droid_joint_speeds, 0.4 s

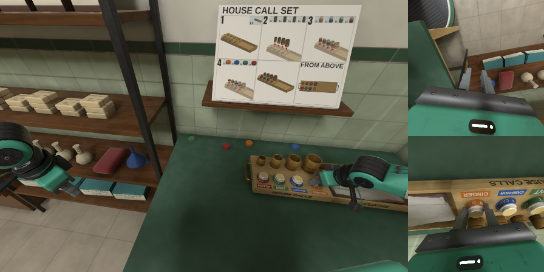R joints 61 100 -85 126 61 -48 44, 428 -512 872, 43 -4 -90, 10 99 0, 38. L joints 111 76 -107 132 90 -84 19, 438 339 1000, 13 -1 -99, 59 81 7, 24. Torso joints 615. Base. Head -8 40. Camera 137 -12 1416, 76 -11 -64, -14 -99 0

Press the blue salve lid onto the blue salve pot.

[0.01, 0.04, 0.03, 0.04, 0.04, -0.03, -0.02, 0.57, 0.00, 0.00, 0.00, 0.00, 0.00, 0.00, 0.00, 0.78, 0.000, 0.000, 0.000, 0.000, 0.00, 0.00]
